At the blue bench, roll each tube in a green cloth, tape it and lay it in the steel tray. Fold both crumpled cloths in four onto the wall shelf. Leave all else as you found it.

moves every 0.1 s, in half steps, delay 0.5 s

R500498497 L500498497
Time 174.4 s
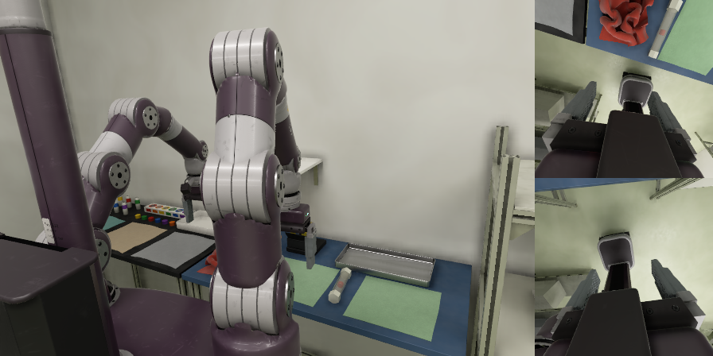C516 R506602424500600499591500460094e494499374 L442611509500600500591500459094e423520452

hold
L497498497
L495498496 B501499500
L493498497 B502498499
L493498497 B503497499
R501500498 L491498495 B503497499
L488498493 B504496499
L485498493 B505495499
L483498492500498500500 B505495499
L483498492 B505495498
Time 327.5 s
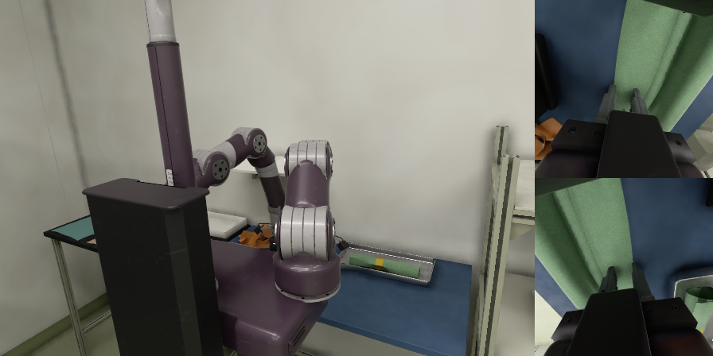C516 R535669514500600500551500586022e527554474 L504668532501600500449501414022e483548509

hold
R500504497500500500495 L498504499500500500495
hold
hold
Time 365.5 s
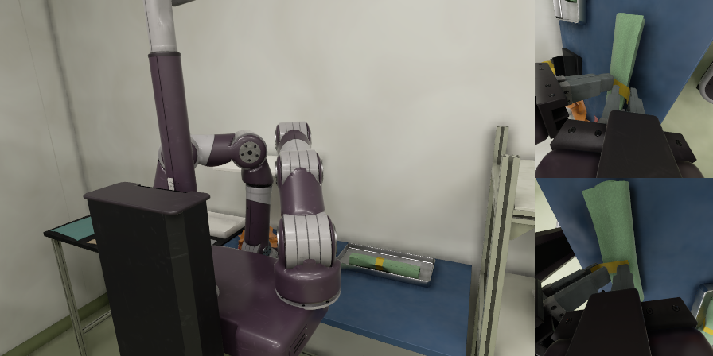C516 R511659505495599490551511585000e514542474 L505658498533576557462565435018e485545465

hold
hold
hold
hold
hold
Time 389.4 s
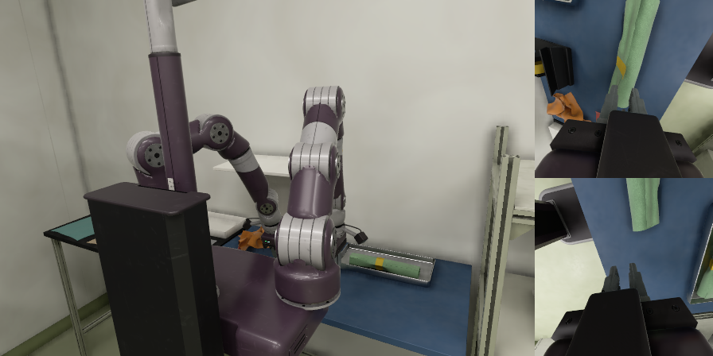C516 R540645477501600500550500587021e532521456 L504647510515595527452531418023e463534473

L501518506
L502514504
L502512501
L502508501501500498497
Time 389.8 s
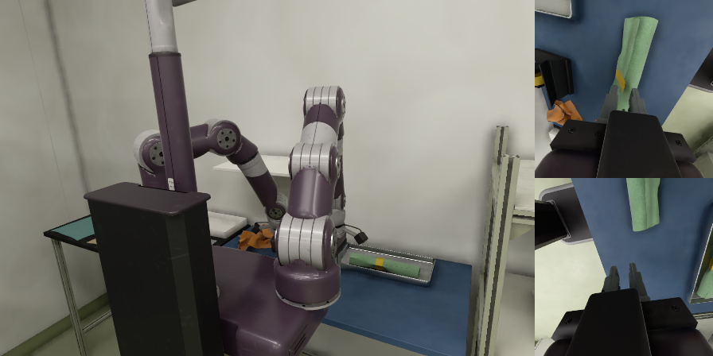C516 R540645477501600500550500587021e532521456 L510650509515595527452531418020e467538473

hold
hold
hold
hold
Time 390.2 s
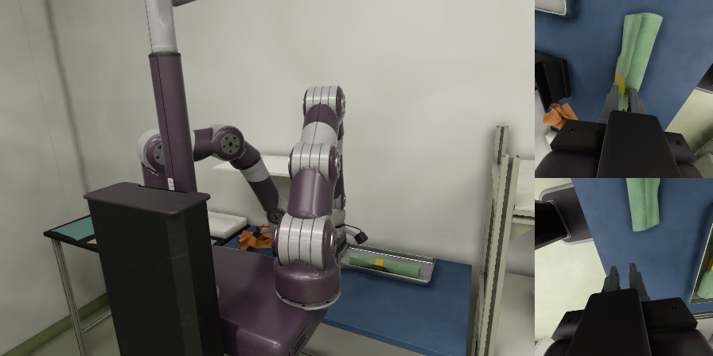C516 R540645477501600500550500587021e532521456 L510655510515595527452530418020e469542475

hold
L498498499500500500492
hold
hold
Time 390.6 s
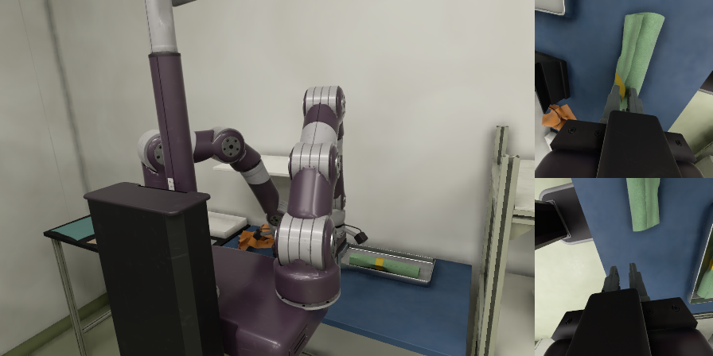C516 R540645477501600500550500587021e532521456 L511656510515595527452531418017e469542475

hold
L498498499500500500492
hold
hold
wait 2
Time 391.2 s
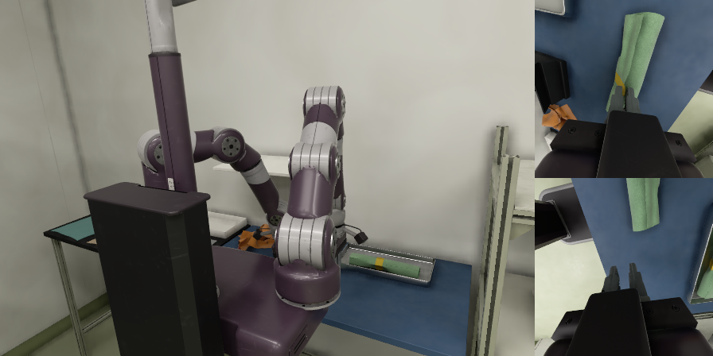C516 R540645477501600500550500587021e532521456 L510656510515595527452531418008e469542475

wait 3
L500498497501500498500
L498494496504500498500
L497490495507500495500
L495490493509500495500
L496490492509500495500
L496492492509500495500e481504482
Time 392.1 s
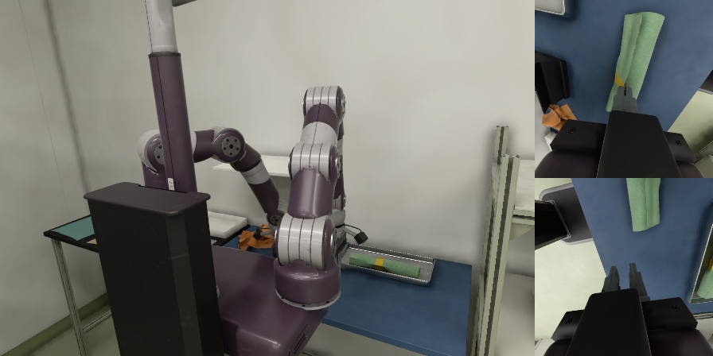C516 R540645477501600500550500587021e532521456 L510656510515595527453531418002e469542475

L496492492509500495500e487500487
L496494492509500495500e490498487
L495496491508500496500e492498488
L496494489509500495500e494498488
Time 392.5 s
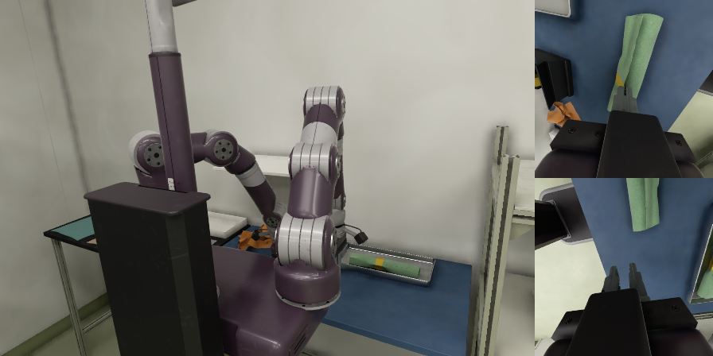C516 R540645476501600500550500587021e532521456 L510654509518593532453537420002e465543471

L496496489509500495500e498498490
Re499500502 L498496490509500495500e503496493
L496498492508500493500e503498493
L498500490508500493500e501502493
